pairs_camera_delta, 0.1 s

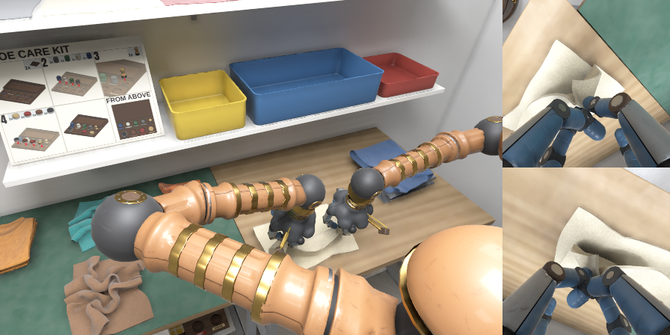R 295 191 1068, -1 53 85, -100 0 -1, 0, tips 0 -1 172, -21 0 142, -1 17 179, -90 0 179. L 103 212 995, -11 55 83, -94 22 -27, 2, tips 0 7 176, -21 0 142, 0 -15 177, -85 0 179. Base. Camera 920, 1 -77 -64

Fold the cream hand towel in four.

R: position x=+3 y=-12 z=+2 rotation rx=-0.2 ry=-4.7 rz=-3.7 thumb thumb_x=+0 thumb_y=+6 thumb_z=-4 index index_x=+0 index_y=+0 index_z=+1 middle middle_x=+1 middle_y=-14 middle_z=-8 ring ring_x=+0 ring_y=+0 ring_z=+0 | L: position x=+4 y=-5 z=+3 rotation rx=+0.1 ry=+0.0 rz=+0.0 grip=-2 thumb thumb_x=+0 thumb_y=-11 thumb_z=-7 index index_x=+0 index_y=+0 index_z=+1 middle middle_x=+1 middle_y=+13 middle_z=-7 ring ring_x=-1 ring_y=+0 ring_z=+0 | base forward=+0 left=+0 turn_left=+0.0
